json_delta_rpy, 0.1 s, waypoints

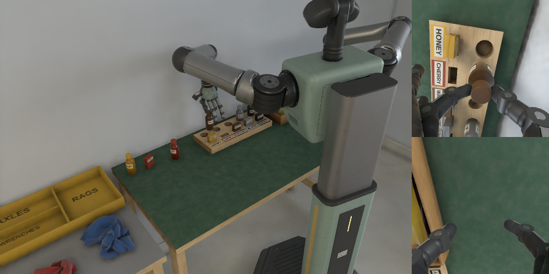R 446 -318 149, 0 0 -100, -97 -22 0, 61, tips 0 -40 145, 23 101 131, 0 39 147, -23 103 129. L 582 256 158, 1 0 -100, 96 29 1, 20, tips 0 21 144, 23 -78 145, 0 -17 146, -23 -78 145. Base. Camera -879 807 1083, 78 -28 -57, -37 -93 -6

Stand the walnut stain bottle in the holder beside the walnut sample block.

{"right": {"position": {"x": 0.0, "y": 0.3, "z": 0.2}, "rotation": {"roll": -0.1, "pitch": -0.3, "yaw": 0.5}, "index": {"index_x": 0.0, "index_y": 2.4, "index_z": -2.4}, "middle": {"middle_x": 0.0, "middle_y": 1.1, "middle_z": 0.0}, "ring": {"ring_x": 0.0, "ring_y": -0.7, "ring_z": 1.0}}, "left": {"position": {"x": 11.7, "y": -42.7, "z": -0.8}, "rotation": {"roll": -0.1, "pitch": -0.1, "yaw": -0.2}, "grip": 0.05, "thumb": {"thumb_x": 0.0, "thumb_y": -15.1, "thumb_z": -5.8}, "index": {"index_x": 0.0, "index_y": 0.1, "index_z": 0.1}, "middle": {"middle_x": 0.0, "middle_y": 21.9, "middle_z": -10.1}, "ring": {"ring_x": 0.0, "ring_y": -0.1, "ring_z": -0.1}}, "base": {"forward": 0.0, "left": 0.5, "turn_left": 0.0}}
